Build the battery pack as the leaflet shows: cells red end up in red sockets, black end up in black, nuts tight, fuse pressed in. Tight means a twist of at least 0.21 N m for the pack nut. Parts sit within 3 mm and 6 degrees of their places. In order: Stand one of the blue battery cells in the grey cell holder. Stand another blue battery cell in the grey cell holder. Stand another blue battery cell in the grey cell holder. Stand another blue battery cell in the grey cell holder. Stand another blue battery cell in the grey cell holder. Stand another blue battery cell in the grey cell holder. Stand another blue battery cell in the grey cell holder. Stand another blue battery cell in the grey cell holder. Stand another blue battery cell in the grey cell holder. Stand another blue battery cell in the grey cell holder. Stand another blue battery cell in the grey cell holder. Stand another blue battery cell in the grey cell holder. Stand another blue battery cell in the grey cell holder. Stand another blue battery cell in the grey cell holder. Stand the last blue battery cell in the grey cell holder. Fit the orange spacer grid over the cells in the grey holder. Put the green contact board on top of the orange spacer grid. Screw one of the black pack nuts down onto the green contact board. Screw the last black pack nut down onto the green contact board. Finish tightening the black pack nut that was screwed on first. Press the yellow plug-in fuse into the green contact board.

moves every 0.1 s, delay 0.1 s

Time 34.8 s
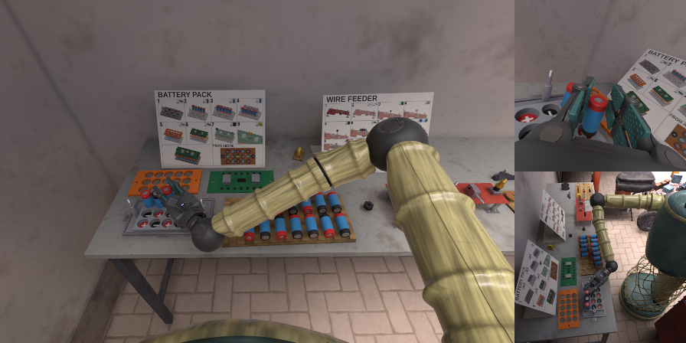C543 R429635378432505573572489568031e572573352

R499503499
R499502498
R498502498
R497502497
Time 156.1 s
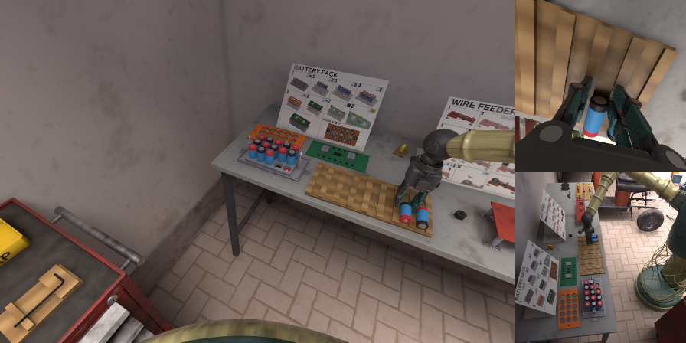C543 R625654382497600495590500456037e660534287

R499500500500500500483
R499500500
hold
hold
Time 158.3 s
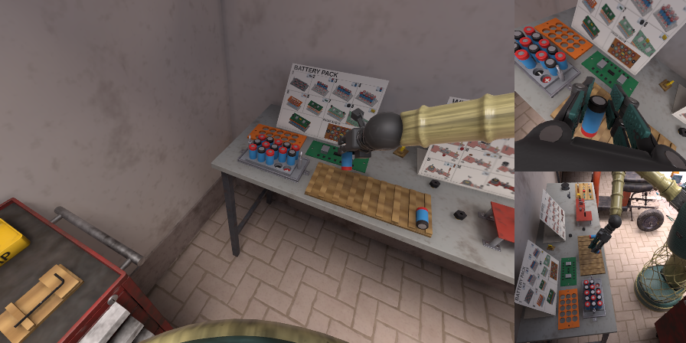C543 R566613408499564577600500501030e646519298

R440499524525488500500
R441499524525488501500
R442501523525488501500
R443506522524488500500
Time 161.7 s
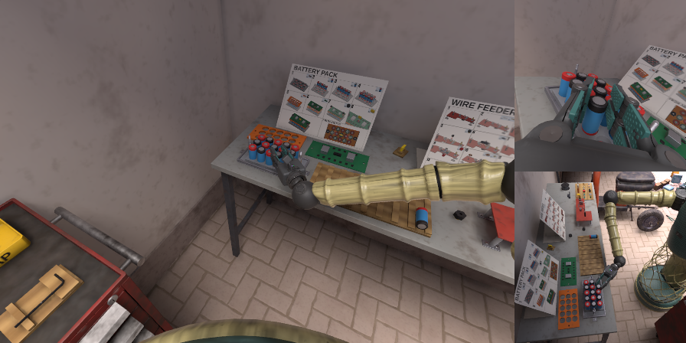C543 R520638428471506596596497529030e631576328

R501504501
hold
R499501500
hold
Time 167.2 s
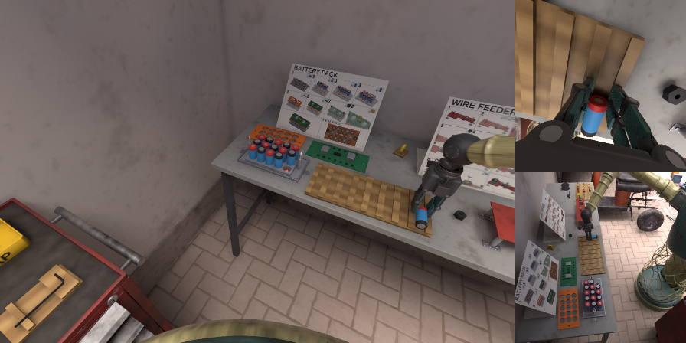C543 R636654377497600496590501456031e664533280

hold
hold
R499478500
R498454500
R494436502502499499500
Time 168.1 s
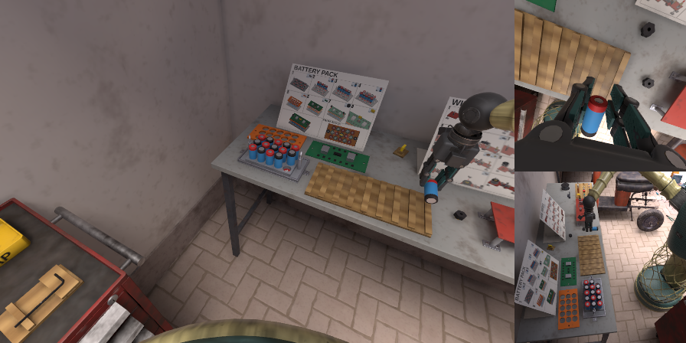C543 R626619381502599511593503463030e662517270

R443480525524488494500
R442491526526488494500
R443497525526487495500
R446498522524487495500
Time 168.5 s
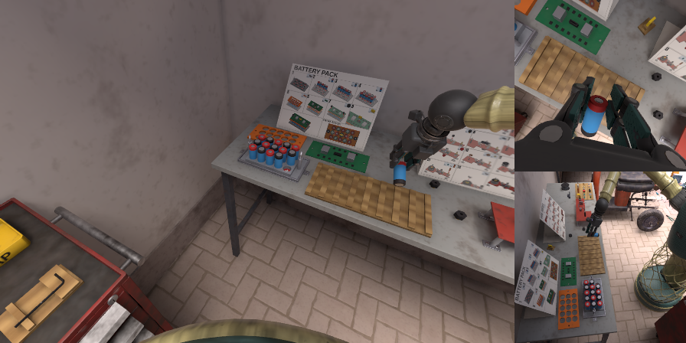C543 R602614392506588547598503481030e656510274

R449498520521489496500
R450499520521489497500
R449499521522489498500
R447499522522489499500
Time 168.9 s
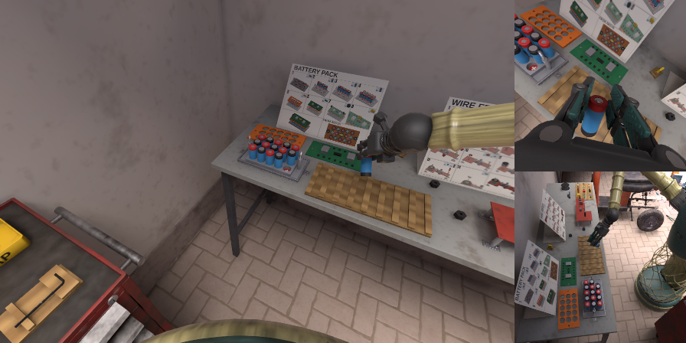C543 R580613401501569572600501498030e653515285

R444499523523489499500
R441499524524489500500
R439498525525488500500
R440499525525488500500
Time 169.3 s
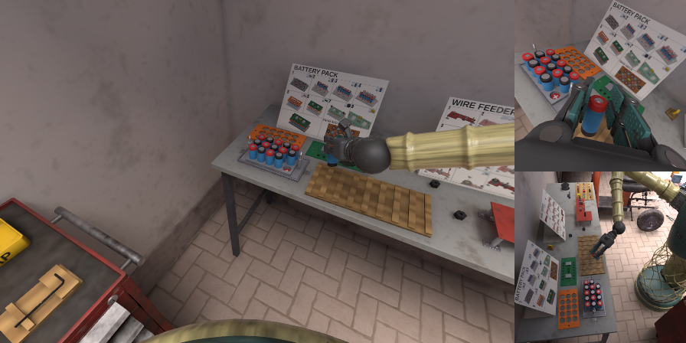C543 R555613412489541590599497514030e651534301

R442504523525488500500
R445511521523489501500e481557537
R456522517519491501500
R469532511513494500500
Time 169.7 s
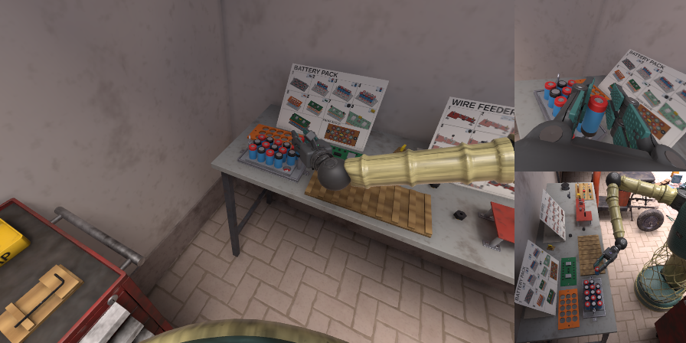C543 R532617421474512596596490527030e643557317

R485537505508496500500
R495536502
R499527500
R500516500
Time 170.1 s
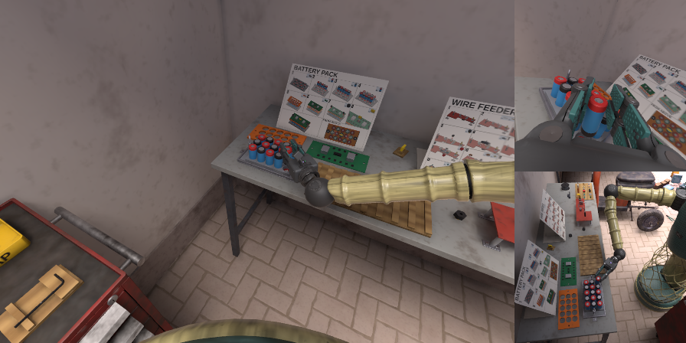C543 R528631423471505596595489529030e639571321

R500507500
hold
hold
hold
hold
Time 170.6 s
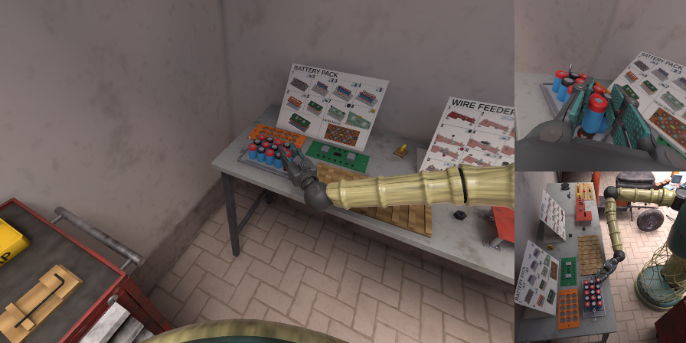C543 R528633423471505596595489529030e639573322

R500503500
R501506501499500500500
R500507501
R500505501
R499504500
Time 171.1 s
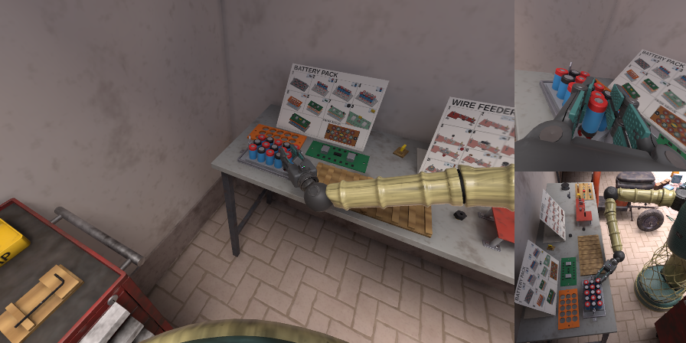C543 R528636423471506596595489530030e639574322

R499503500
R498503499
R497503499
R496504499499500500500
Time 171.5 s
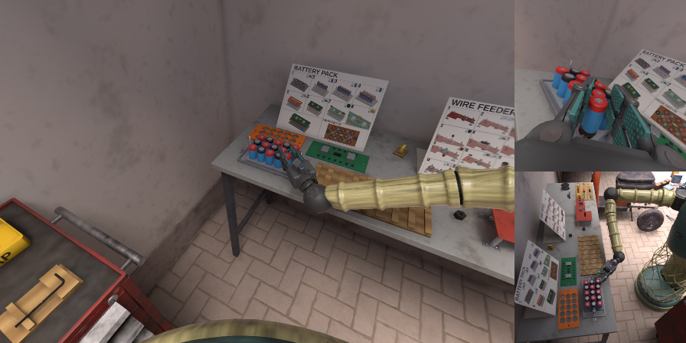C543 R528637423471505596595488529030e638575322

R496504498
R496505499
R497505499
R500502501499500504500
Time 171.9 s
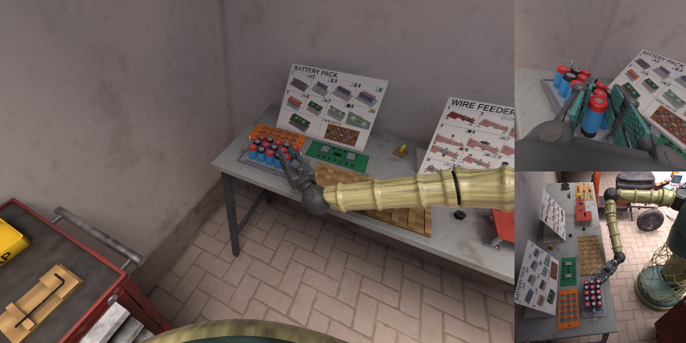C543 R527638423472506596595488529030e637575323

R503501502498500507500
R505501502498499509500
R505502502498499508500
R503504501499500505500
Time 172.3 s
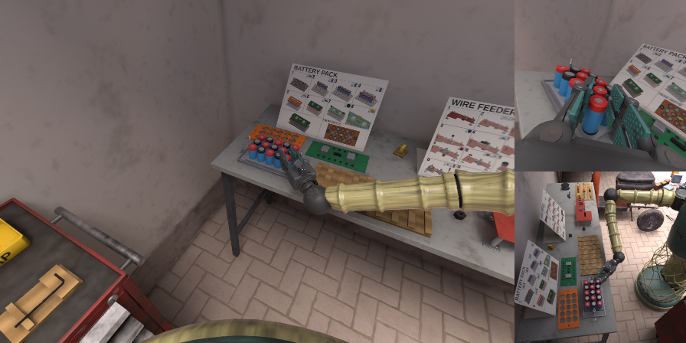C543 R529639423471506596596496529030e640578321

R500504501
hold
hold
R499502501500500500510
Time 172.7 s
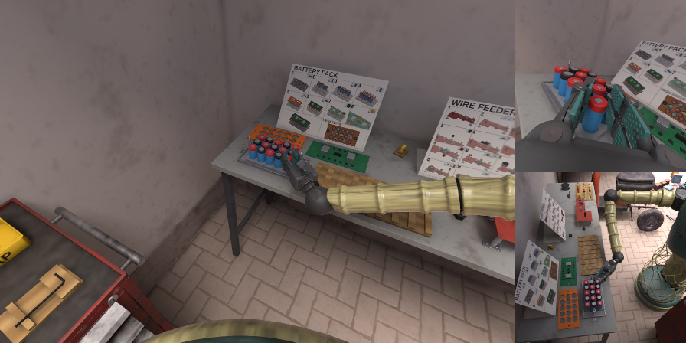C543 R529640424471506596596501529030e640580320

R500502500500500500506
hold
R500500500
R499496500
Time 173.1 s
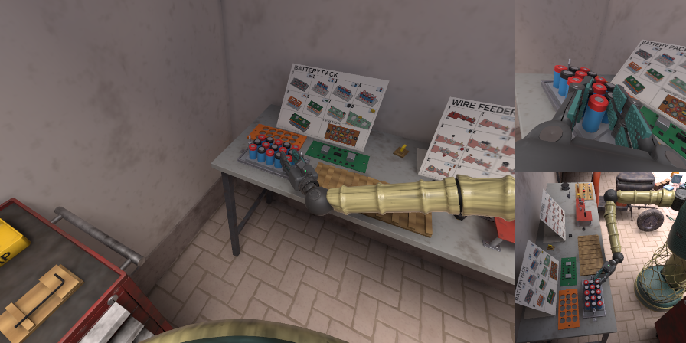C543 R529640424471506595596501529037e640580320

R499489500
R500475500
R500459500499500500500
R500449500496500499500e503454496
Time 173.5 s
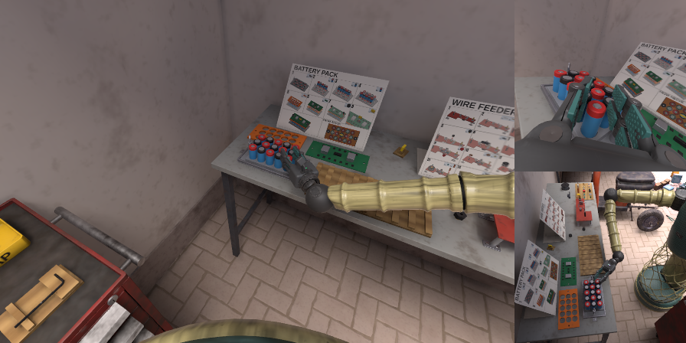C543 R529633424471506595596501529037e642573319

R500448500492500497500e502439494
R500461501486500495500e495432495
R500482500479500493500
R500496500476500492500
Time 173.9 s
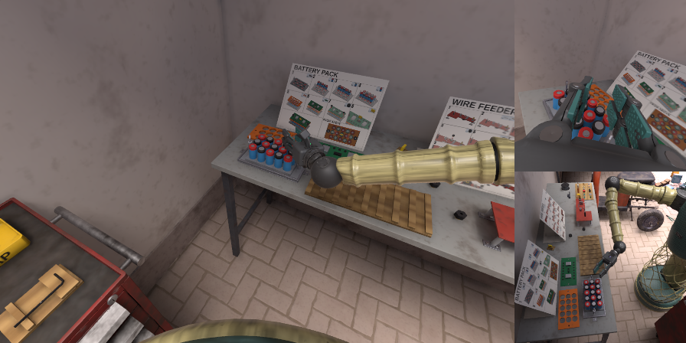C543 R529614424471522593596501529037e639545318

R500500500476501492500
R500501499476501492500
R500500499479501493500
R501500500483501495500
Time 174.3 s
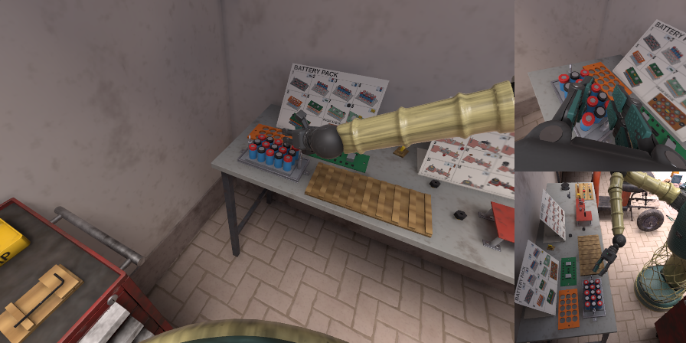C543 R529614423476555580596500529037e623515317

R501501499485500495500
R501501499485500495500
R500500499486501495500e427447496
R499500498489501496500
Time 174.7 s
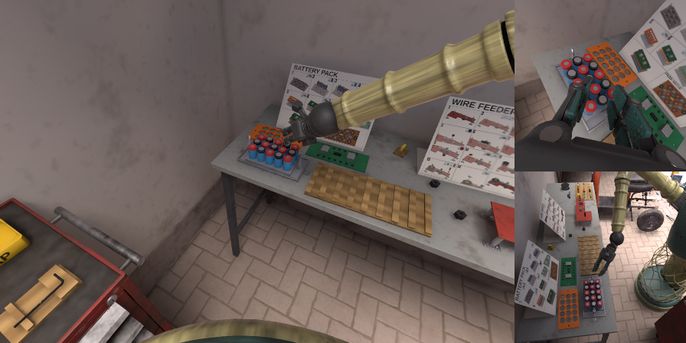C543 R529615423479571567596501529037e605498316

R501498500492501497500e434466495
R502498502493501497500e463483498
R500499501493501497500e498501502
R499503498492500498500e522514505
